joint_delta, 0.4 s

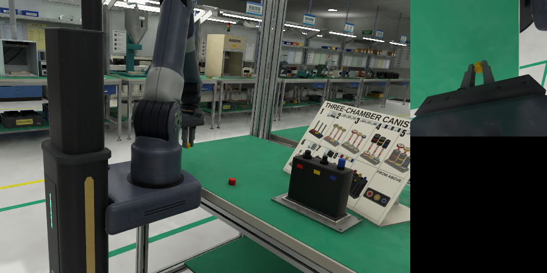R joints -36 25 114 0 41 -53, 322 193 64, 0 0 -100, -100 0 0, 19. Torso joints 464. Base. Camera -428 -757 413, 64 73 -25, 76 -64 7

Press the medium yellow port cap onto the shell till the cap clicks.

R644381532499589358491 B500500500
